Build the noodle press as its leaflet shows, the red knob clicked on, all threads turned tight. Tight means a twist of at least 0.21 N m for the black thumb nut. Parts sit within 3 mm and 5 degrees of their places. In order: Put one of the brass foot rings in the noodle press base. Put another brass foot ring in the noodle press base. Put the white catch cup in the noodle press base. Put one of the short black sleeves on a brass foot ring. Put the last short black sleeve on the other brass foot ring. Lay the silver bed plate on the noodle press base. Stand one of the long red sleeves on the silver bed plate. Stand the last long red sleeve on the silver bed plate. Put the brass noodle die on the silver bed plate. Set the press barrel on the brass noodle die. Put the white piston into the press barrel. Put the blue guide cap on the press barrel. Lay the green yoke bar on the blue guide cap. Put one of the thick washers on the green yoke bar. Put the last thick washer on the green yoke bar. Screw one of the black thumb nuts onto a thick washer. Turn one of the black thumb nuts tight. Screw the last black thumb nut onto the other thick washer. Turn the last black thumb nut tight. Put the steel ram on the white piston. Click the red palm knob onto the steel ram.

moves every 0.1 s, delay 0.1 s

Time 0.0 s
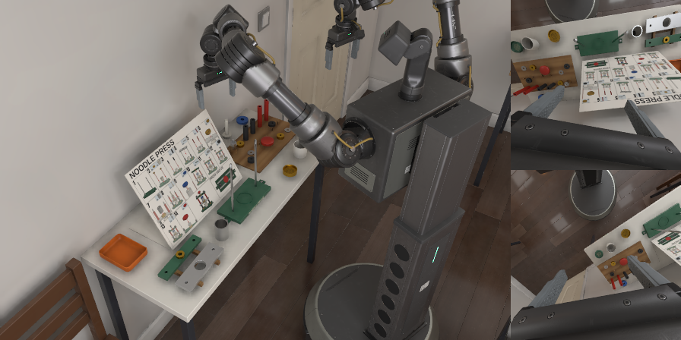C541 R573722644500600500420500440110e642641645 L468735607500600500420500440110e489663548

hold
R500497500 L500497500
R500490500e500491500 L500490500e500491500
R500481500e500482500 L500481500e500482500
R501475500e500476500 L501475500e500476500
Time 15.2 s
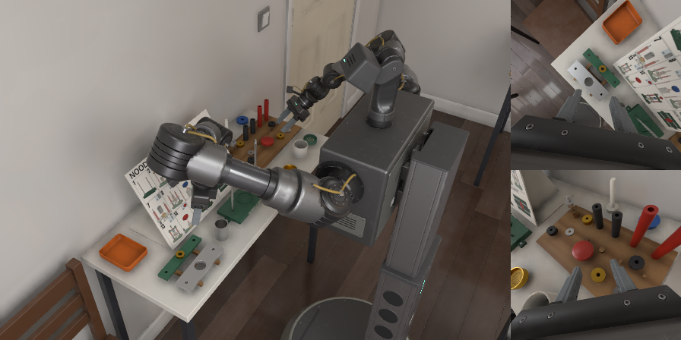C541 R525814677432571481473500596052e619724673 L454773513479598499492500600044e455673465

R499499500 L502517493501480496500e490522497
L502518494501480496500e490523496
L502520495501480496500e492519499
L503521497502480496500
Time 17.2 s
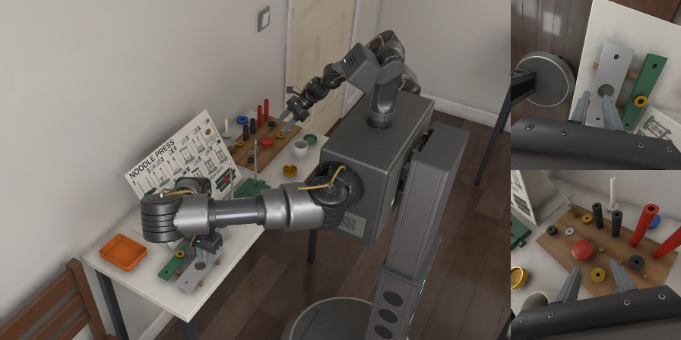C541 R525814677432571481473500596052e619724673 L459814506500600500414500551025e445713456

R499507498
R499515497
R499522498
R500523499
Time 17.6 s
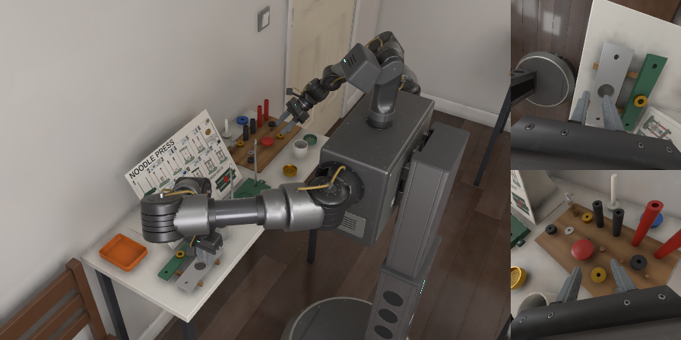C541 R524816676432571481473500596052e618726673 L459814506500600500414500551025e445713456

R500519500
R500513499
R500507500
hold
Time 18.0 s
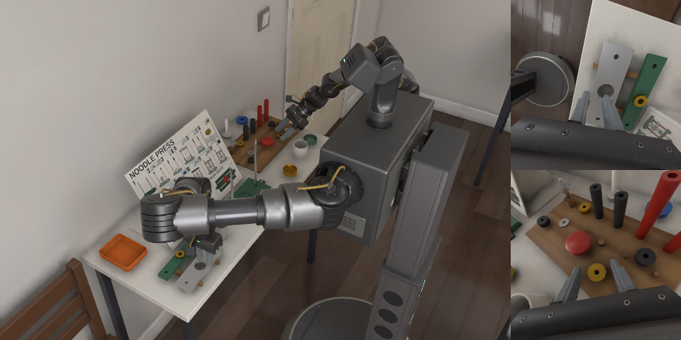C541 R524824676433571481473500596052e614730673 L459814506500600500414500551025e445713456

hold
R500500500500500500466
hold
hold
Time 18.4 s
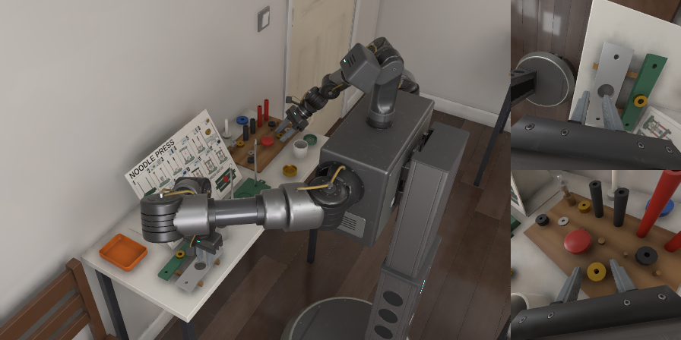C541 R524825676432571481473500596044e614731673 L459814506500600500414500551025e445713456

hold
hold
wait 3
R500492500
R500484498
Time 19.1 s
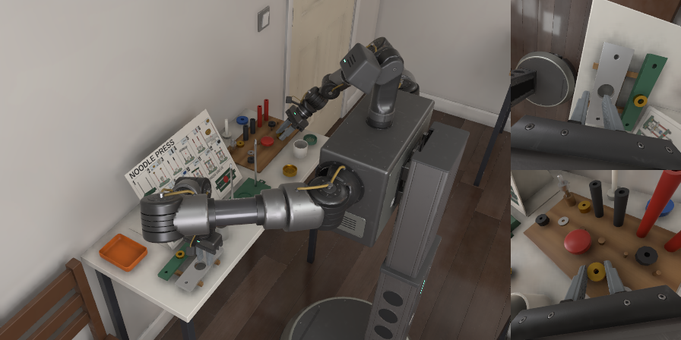C541 R524825676433571481473500596031e614731673 L459814506500600500414500551025e445713456

R497476492500498500500
R496474484500496500500
R492468472499493500500
R490464464499492500500
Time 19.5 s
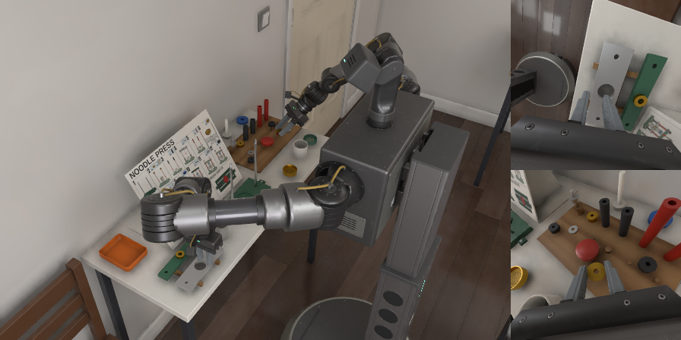C541 R523816672433571479470500595031e617726673 L459814506500600500414500551025e445713456

R487461458500491500500
R487463456500491500500
R487465455500492500500
R486466454500493500500
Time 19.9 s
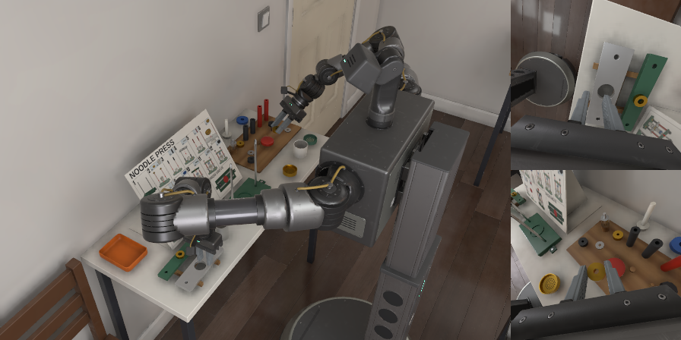C541 R518801656436571471459500591031e618720673 L459814506500600500414500551025e445713456

R486466453500494500500e486484500
R486467452499494500500e483484501
R487468452499495500500e480483500
R487468453500495500500
